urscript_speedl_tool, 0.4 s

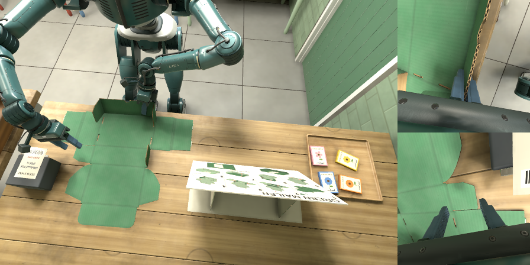R -477 768 281, 29 94 -16, -95 30 4, 60. L -222 802 456, -23 91 -36, 6 38 92, 3. Base. Camera 829, 2 91 40, 100 -2 0

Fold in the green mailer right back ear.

speedl(in_tool([0.002, 0.004, 0.005, 0.05, 0.02, 0.01]), a=5) # right
rq_move(117) # right
speedl(in_tool([0.000, -0.002, -0.003, 0.00, 0.00, 0.00]), a=5) # left
rq_move(254) # left
set_base([0.000, 0.000, 0.000])
